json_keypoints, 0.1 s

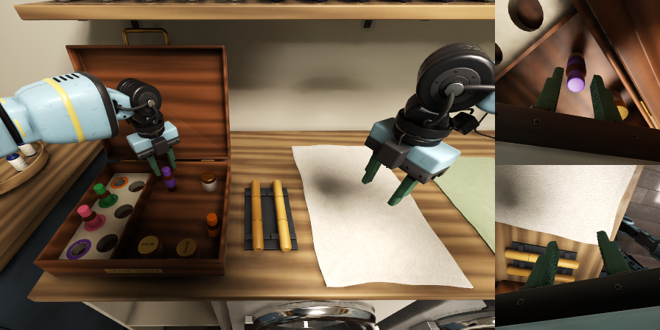R 421 -258 197, 0 0 -100, -90 -43 0, 50. L 591 236 95, 0 0 -100, 66 -75 0, 36. Base. Head 0 42. Camera 150 0 501, 74 0 -67, 0 -100 0
{"right": {"points": [421.5, -258.1, 317.3, 453.2, -243.3, 197.3, 389.7, -273.2, 197.3]}, "left": {"points": [590.4, 236.3, 215.0, 609.1, 214.5, 95.1, 571.9, 257.1, 94.8]}, "base": [0.0, 0.0, 0.000], "head": [0.000, 0.734]}

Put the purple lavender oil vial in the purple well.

{"right": {"points": [421.5, -258.5, 317.0, 453.1, -243.6, 197.0, 389.6, -273.5, 197.1]}, "left": {"points": [590.3, 235.4, 206.0, 609.0, 213.5, 86.1, 572.0, 256.1, 85.8]}, "base": [-0.1, -0.1, 0.000], "head": [0.000, 0.732]}
